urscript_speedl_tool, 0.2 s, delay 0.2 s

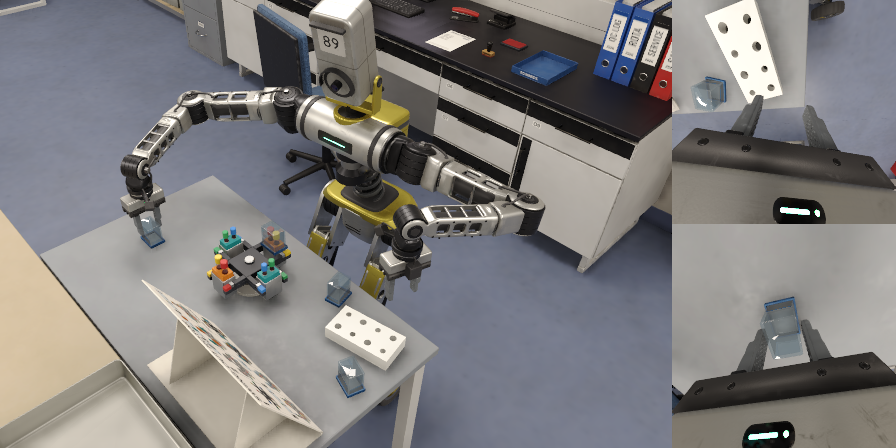R -526 1146 1349, 0 100 0, -73 0 -68, 47. L 173 1030 990, 0 100 0, 90 0 44, 56. Base. Camera 1202, 1 64 77, 100 -2 0

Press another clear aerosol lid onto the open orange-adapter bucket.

speedl(in_tool([0.001, 0.000, -0.069, 0.00, 0.00, 0.00]), a=5) # right
rq_move(197) # right
speedl(in_tool([0.000, 0.000, 0.000, 0.00, 0.00, 0.00]), a=5) # left
rq_move(125) # left
set_base([0.000, 0.000, 0.00])
